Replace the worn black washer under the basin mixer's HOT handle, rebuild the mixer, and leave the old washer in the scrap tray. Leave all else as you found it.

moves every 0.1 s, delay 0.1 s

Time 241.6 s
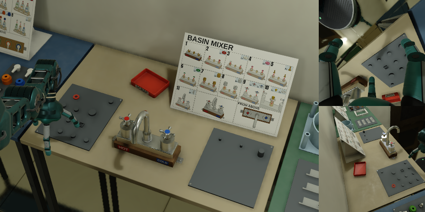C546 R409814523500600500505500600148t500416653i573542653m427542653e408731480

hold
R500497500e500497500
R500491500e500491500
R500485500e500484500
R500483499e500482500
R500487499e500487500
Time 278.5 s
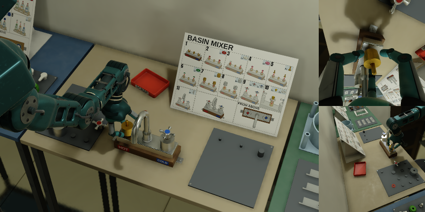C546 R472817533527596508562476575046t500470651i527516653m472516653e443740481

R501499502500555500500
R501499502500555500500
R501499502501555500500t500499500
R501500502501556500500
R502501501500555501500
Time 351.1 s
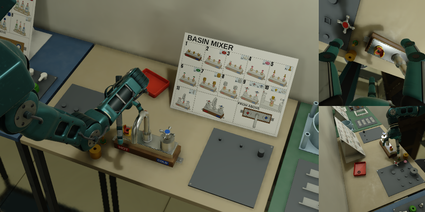C546 R467809532500600500589500454148t500416652i572542653m427542652e447747469

R484502502500505500500i490494500m510494500
R482502502500505500500t500507500i491495500m509495500
R481503502500506500500t500504500i491495500m510494500
R482502502500506500500t500504500i490494500m510494500
R482503502500506500500t500505500i491495500m509495500
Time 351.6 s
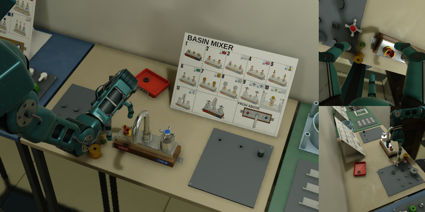C546 R458811533500600500584500445117t500432653i558533653m443533653e442750466

R482503502500506500500t500507500i491495500m510494500
R481504501500506501500t500507500i490494500m510494500
R482504502500506500500t500508500i490494500m510494500
R482505502500506500500t500508500i490494500m510494500
R482505502500506500500t500508500i490494500m510494500
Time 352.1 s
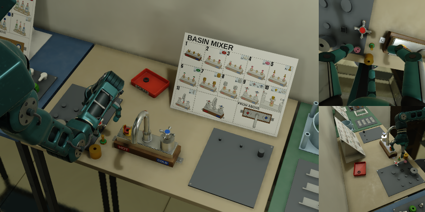C546 R449812534500600500577500436088t500442653i543525653m457525653e437753463

R482505502500506500500t500508500i489494500m511494500
R482506501500506500500t500509500i489494500m511494500
R483507502501506500500t500512500i489494500m511494500
R483508502501506500500t500512500i495497500m505497500
R483509502500506500500t500512500i495497500m505497500
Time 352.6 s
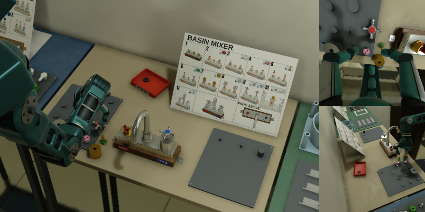C546 R440816535500600500570500428055t500457653i528516653m472516653e432755460

R485510501500506500500t500513500i496498500m503498500
R488513501500506500500t500502499i495497499m505497499
R491516501500506500500t500506498i489493496m511494496
R494515501501504500500t500504500i499500500m501500500
R497512500t500508499i495497498m505497498
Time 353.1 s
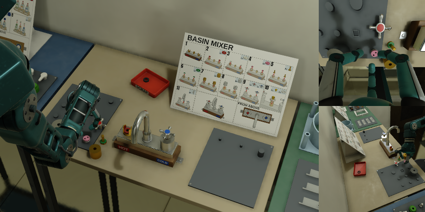C546 R433822536500600499561499421034t500469652i520511651m481511651e429756459

R499508499t500499501i505503502m495503502
R500504500500500500500t500500501
hold
Rt500501500
hold
hold
